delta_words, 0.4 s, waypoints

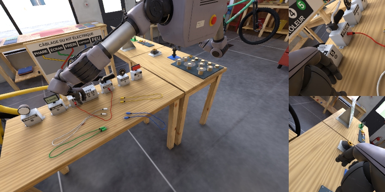R 256 458 1261, -2 100 -2, -57 0 82, 96, tips 15 -12 123, 26 105 124, 5 106 125, -16 106 122, -40 102 103. L -468 574 685, 2 100 0, -8 0 -100, 23, tips 15 -28 124, 22 -66 125, 5 -66 125, -11 -40 66, -27 -38 60. Base. Camera 672, -5 63 77, 100 7 0

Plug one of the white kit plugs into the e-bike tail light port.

R right 0 L right 0 tipaway 0 open 1t500500500i500500500m500500500r500500500l500500500 B460472501
